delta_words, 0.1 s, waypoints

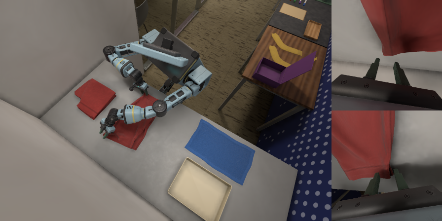R -137 1086 669, 23 96 -13, -83 26 49, 39. L -416 1076 304, -51 74 -43, 64 -1 -77, 39. Base. Camera 1907, 3 90 43, 100 -4 0

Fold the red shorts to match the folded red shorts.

R left 9 up 24 near 1 tipaway 0 L up 25 tipaway 0 B500500500
